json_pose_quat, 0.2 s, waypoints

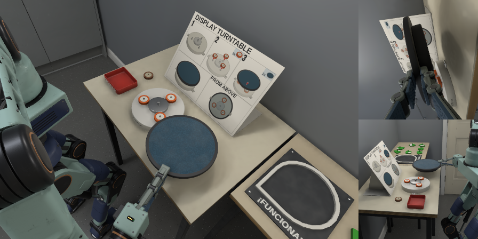R 109 -422 90, 100 8 1, 1 0 -100, 11. Base. Camera -123 -563 696, 55 27 -79, 52 -85 8
{"arm": {"position": [0.109, -0.422, 0.090], "rotation": [0.520, -0.517, 0.477, -0.484], "gripper": 0.011}, "base": [0.000, 0.000, 0.000]}

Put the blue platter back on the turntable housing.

{"arm": {"position": [0.137, -0.383, 0.104], "rotation": [0.529, -0.515, 0.469, -0.485], "gripper": 0.000}}
